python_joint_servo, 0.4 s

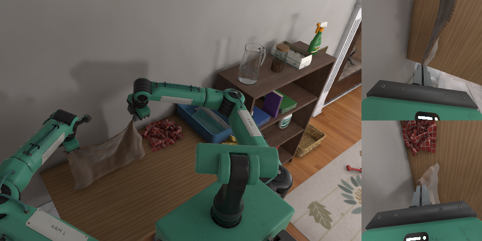R joints 94 29 -80 87 76 -91 -33, 708 -122 285, 34 0 -94, -94 0 -34, 3. L joints 119 33 -118 90 99 -67 -37, 708 190 282, 34 0 -94, -94 1 -34, 3. Torso joints 656. Base. Camera -177 371 1158, 57 -49 -66, -62 -78 4
right.servo_j([1.642, 0.498, -1.398, 1.525, 1.322, -1.592, -0.573])
right.gripper.move(0.003)
left.servo_j([2.081, 0.576, -2.060, 1.567, 1.720, -1.170, -0.651])
left.gripper.move(0.003)
torso.move(0.656)
base.move(0.000, 0.000, 0.000)

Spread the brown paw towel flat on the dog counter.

right.servo_j([1.629, 0.494, -1.402, 1.495, 1.309, -1.573, -0.598])
right.gripper.move(0.000)
left.servo_j([2.055, 0.570, -2.058, 1.529, 1.714, -1.159, -0.677])
left.gripper.move(0.004)
